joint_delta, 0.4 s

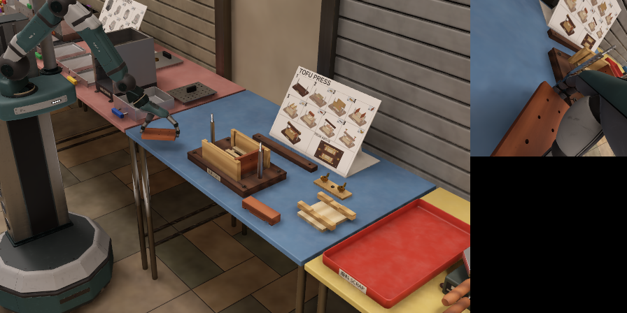R joints -44 37 114 -9 -7, 451 394 886, 6 -4 -100, 65 76 1, 96, tips 16 -26 116, 21 115 118, 4 114 123. Torso joints 653. Base. Camera 2256 -544 1965, -70 50 -51, 59 81 -1

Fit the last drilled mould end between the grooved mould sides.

R534549497451497500t497502501i500492503m500485503 B500500500
